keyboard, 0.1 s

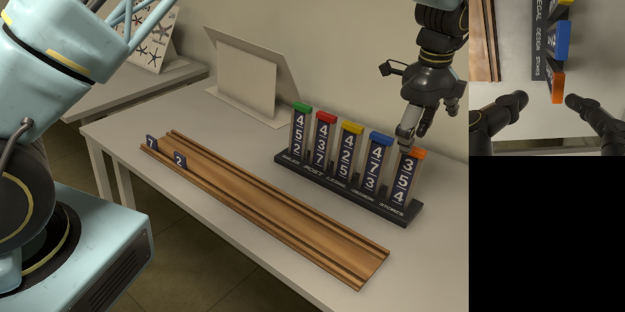R 394 446 732, 7 99 8, 69 -10 71, 50, tips 0 -38 176, 30 124 157, 0 35 178, -30 125 157. Camera 678, 0 56 83, 100 0 0

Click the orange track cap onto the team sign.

> a9 r8 s9
